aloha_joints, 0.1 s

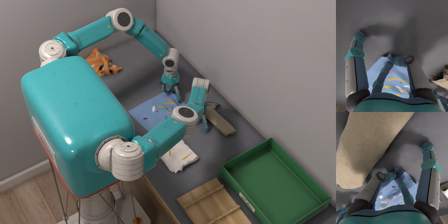R joints 77 -1 -78 30 -98 73 44, 538 -1 10, -1 2 -100, -100 0 1, 1, tips 0 3 120, 80 0 120, 0 18 120, -76 0 122. L joints 92 31 -125 70 -60 44 42, 533 202 13, 1 -1 -100, 100 0 1, 0, tips 0 7 121, 76 0 122, 0 -5 119, -75 0 122. Torso joints 438. Base. Camera -270 -937 1484, 37 53 -76, 83 -55 2
[1.614, 0.548, -2.189, 1.218, -1.046, 0.773, 0.728, 0.00, 0.000, 0.007, 0.121, 0.076, 0.000, 0.122, 0.000, -0.005, 0.119, -0.075, 0.000, 0.122, 1.341, -0.011, -1.353, 0.515, -1.712, 1.281, 0.773, 0.01, 0.000, 0.003, 0.120, 0.080, 0.000, 0.120, 0.000, 0.018, 0.120, -0.076, 0.000, 0.122, 0.438, 0.000, 0.000, 0.000]

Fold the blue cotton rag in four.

[1.608, 0.546, -2.188, 1.211, -1.044, 0.776, 0.723, 0.00, 0.000, -0.004, 0.113, 0.076, 0.000, 0.122, 0.000, 0.009, 0.110, -0.075, 0.000, 0.122, 1.339, -0.018, -1.354, 0.500, -1.712, 1.277, 0.765, 0.00, 0.000, 0.014, 0.112, 0.076, 0.000, 0.121, 0.000, -0.002, 0.111, -0.075, 0.000, 0.122, 0.437, 0.000, 0.000, 0.000]
